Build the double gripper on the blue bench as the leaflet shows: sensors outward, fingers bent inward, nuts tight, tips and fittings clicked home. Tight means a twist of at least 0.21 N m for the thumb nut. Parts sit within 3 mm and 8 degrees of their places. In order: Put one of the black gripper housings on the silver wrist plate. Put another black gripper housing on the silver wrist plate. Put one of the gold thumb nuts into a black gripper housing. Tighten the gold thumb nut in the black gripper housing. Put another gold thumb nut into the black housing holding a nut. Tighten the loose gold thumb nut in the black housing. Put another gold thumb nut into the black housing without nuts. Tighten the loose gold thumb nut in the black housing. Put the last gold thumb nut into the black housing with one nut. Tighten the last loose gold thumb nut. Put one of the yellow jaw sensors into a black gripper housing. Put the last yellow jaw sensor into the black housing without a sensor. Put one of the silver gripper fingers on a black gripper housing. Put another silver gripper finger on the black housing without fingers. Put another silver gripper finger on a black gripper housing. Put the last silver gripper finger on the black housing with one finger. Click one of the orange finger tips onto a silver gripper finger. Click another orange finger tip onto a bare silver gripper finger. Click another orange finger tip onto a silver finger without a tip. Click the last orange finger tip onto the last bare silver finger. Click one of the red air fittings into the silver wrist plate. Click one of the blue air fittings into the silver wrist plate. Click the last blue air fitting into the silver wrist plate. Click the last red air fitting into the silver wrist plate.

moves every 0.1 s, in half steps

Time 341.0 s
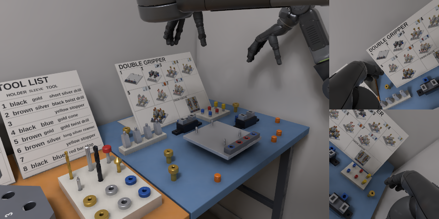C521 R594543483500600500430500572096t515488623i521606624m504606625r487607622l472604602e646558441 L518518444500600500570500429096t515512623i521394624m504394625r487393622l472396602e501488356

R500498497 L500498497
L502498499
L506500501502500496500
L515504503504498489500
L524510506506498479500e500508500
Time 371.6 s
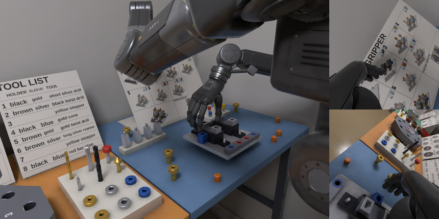C521 R532580427499600502423501436078t515500624i521593625m504594626r487594622l473594607e624545431 L485544481500600500504500400096t515512623i521394624m504394625r487393622l472396602e487520383

R500480497
hold
hold
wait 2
Rt500499500i499502500m500494499r500498500
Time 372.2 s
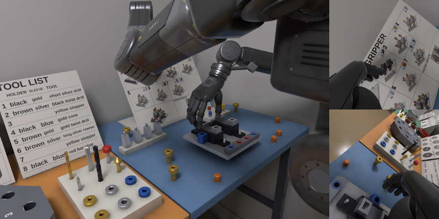C521 R532578427499600502423501436078t515500624i521593625m504594626r487594622l473594607e623544432 L485544481500600500504500400096t515512623i521394624m504394625r487393622l472396602e487520383

Rt500495500i497506500m500476491r500483497l501492502
Rt500491499i495510499m501456470r501456480l504467500
Rt500489499i495509498m502460456r502453460l507447480
Rm502478465r503469452l505457456
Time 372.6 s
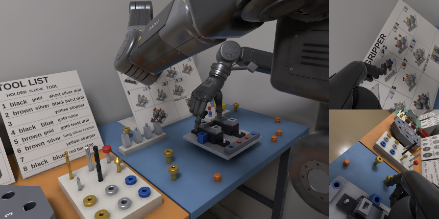C521 R532578427499600502423501436070t515490623i516604624m506546588r489544590l478547597e623545432 L485544481500600500504500400096t515512623i521394624m504394625r487393622l472396602e487520383

Rr502490467l503481455
Rm500498493l500498477
R502498499m500500495r500500495l500502492
Rl500501497
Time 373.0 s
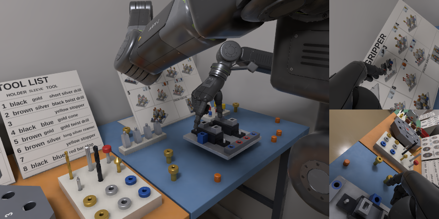C521 R532578427499600502423501436072t515488623i515605624m506543575r490540567l479539561e623545432 L485544481500600500504500400096t515512623i521394624m504394625r487393622l472396602e487520383

hold
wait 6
R502496499t500503501i500498501
R505492503500506500500t500511502i500487502
R507488512500516500500t500516501i500482502
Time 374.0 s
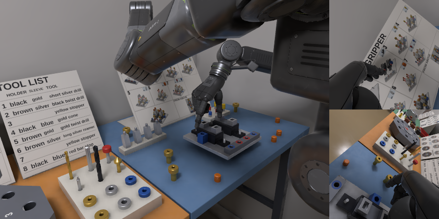C521 R533578428499600502421501438060t515495625i515596626m506544575r490540566l479539560e624544432 L485544481500600500504500400096t515512623i521394624m504394625r487393622l472396602e487520383

R514488530500534500500
R521488547500550500500t500509500i500489500
R528492571500566500500t500510500i500489500
R529496588498576501500t500514500i500489500
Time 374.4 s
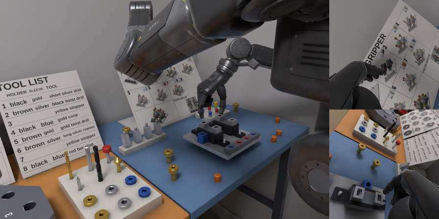C521 R537576438500600502405501470037t515510625i515580626m506544575r490540566l479539560e631545431 L485544481500600500504500400096t515512623i521394624m504394625r487393622l472396602e487520383

R528500602498580501500i500496500
R526502613500580500500t500508500i500495500
R527504623500580500500t501507499i501487498m500500499r500500499l500500499
R528506628500580500500t500499500i500497500r500501500
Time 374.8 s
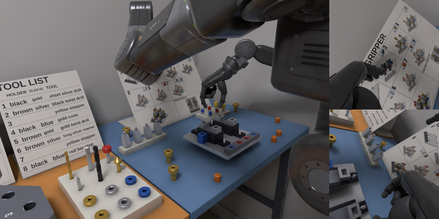C521 R542577461500600500403500523020t515521624i516569625m506543574r490540566l478539560e636545430 L485544481500600500504500400096t515512623i521394624m504394625r487393622l472396602e487520383

R535510630500580500500t500503499i500496499
R544512628502580499500t500499500i499504500m500500501r500500501
R558514620502578499500i499503500
R575516612502578499500
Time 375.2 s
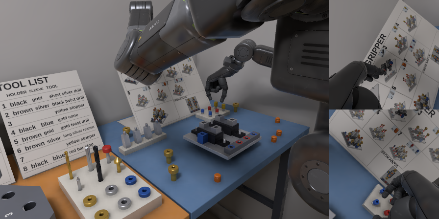C521 R551580486500600499428501570023t515521624i515573625m506543575r490540566l478539559e635545430 L485544481500600500504500400096t515512623i521394624m504394625r487393622l472396602e487520383

R595520595502570499500
R607524585502562499500
R606526578502546499500
R593528574503532500500
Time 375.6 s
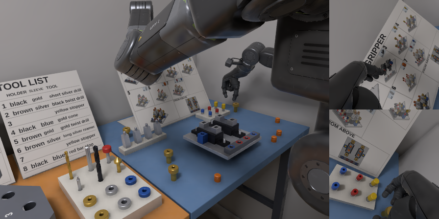C521 R571585503500600499460501591023t515520624i515573625m506543575r490540566l478539559e639546429 L485544481500600500504500400096t515512623i521394624m504394625r487393622l472396602e487520383

R569528565502520499500
R542526548502510499500
R519522529
R506518508
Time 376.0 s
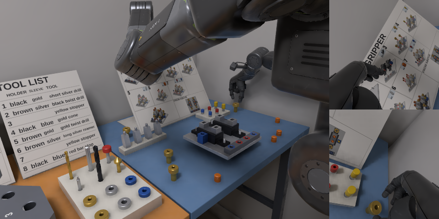C521 R579590512500600499466501594023t515520624i515573625m506543575r490540566l478539559e640544431 L485544481500600500504500400096t515512623i521394624m504394625r487393622l472396602e487520383

R499510498
hold
hold
hold
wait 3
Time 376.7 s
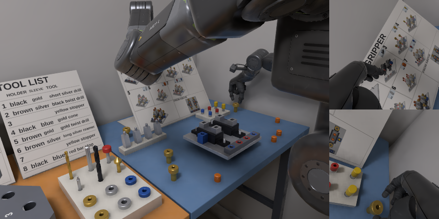C521 R579591512500600500466500594023t515520624i515573625m506543575r490540566l478539559e640545430 L485544481500600500504500400096t515512623i521394624m504394625r487393622l472396602e487520383

R497496497
hold
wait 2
R502504499500502500500
R502512499
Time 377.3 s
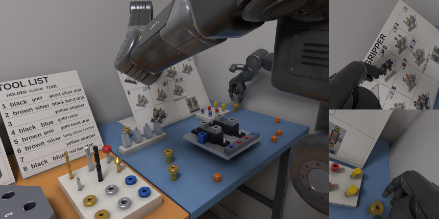C521 R579592512500600500466500594023t515520624i515573625m506543575r490540566l478539559e640545430 L485544481500600500504500400096t515512623i521394624m504394625r487393622l472396602e487520383

R503518497
R500520497501500502500
R500516497
R500512497
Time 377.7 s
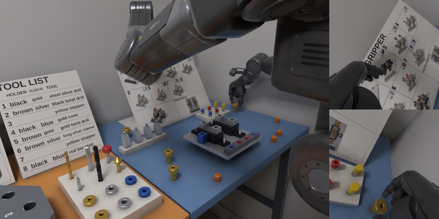C521 R579596512500600500466500594023t515520624i515573625m506543575r490540566l478539559e639546429 L485544481500600500504500400096t515512623i521394624m504394625r487393622l472396602e487520383

R502504499500500500500
hold
hold
Rt500502500i500498500
Rt500504500i500496500
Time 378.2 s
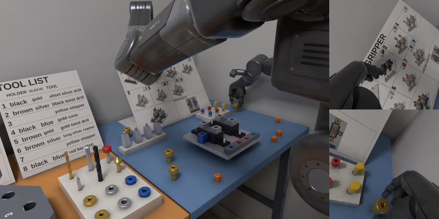C521 R579597512500600500466500594022t515521624i515572625m506543575r490540566l478539559e639546429 L485544481500600500504500400096t515512623i521394624m504394625r487393622l472396602e487520383

Rt500504500i500496500
Rt500504500i500495500
Rt500503500i500495500
Rt500503500i500495500
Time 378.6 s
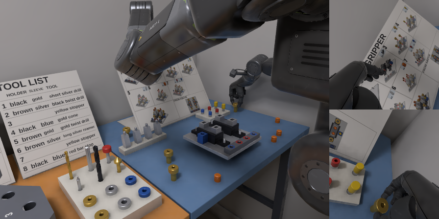C521 R579597512500600500466500594014t516526624i515567626m506543575r490540566l478539559e639546429 L485544481500600500504500400096t515512623i521394624m504394625r487393622l472396602e487520383

Rt500503500i500495500
Rt500501500i500497500
Rt500508498i501491497m500500498r500500498l501500499
Rt501514496i502485495m500500497r500500497l501500497
Rt501516495i502484494m500500497r500500497
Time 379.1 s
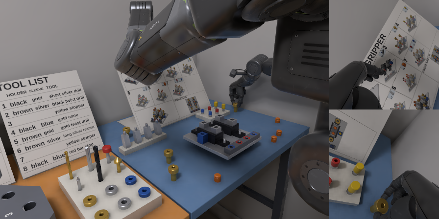C521 R579597512500600500466500594012t516527624i515565625m506544572r490540564l479539557e639546429 L485544481500600500504500400096t515512623i521394624m504394625r487393622l472396602e487520383

Rt501517495i502484495m500500497r500500497l501500497
Rm500500497r500500497
Rm500500497r500500497l500501498
Rt501511497i502489497m500500497r500500497l500500498
Rt500507499i501494499m500500497r500500497l500500498
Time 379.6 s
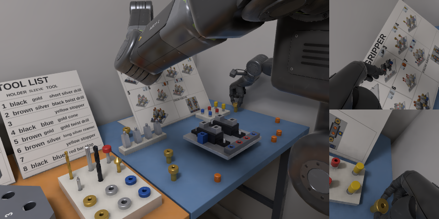C521 R579597512500600500466500594012t515527624i515565625m506544569r490540561l479540554e639546429 L485544481500600500504500400096t515512623i521394624m504394625r487393622l472396602e487520383

R500488497m500500497l500501498
R500474497m500500497r500501498
R494456492i501492498
R485442482500498500500
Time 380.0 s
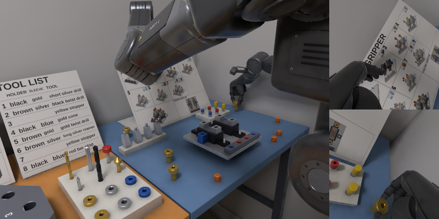C521 R579593512500600500466500594013t515527624i515566626m506544565r491541558l479541552e640545430 L485544481500600500504500400096t515512623i521394624m504394625r487393622l472396602e487520383

R465438458500492500500t501508498i501491498m500501499r499501499l500501499
R445442434500486500500t501510497i501490497
R423452413500478500500t502512497i502488497m500501499r499501499
R409460406500470500500t501513497i502487496r500501499
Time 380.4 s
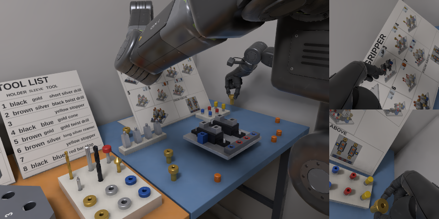C521 R569582501500600500459500591013t515527624i515565625m506545563r490541557l478542551e640546429 L485544481500600500504500400096t515512623i521394624m504394625r487393622l472396602e487520383

R404468403499460498500t501515496i502485495r500502499
R405474402499450498500t501516496i502484495
R414478405498440501500t502517495
R427480409498430501500
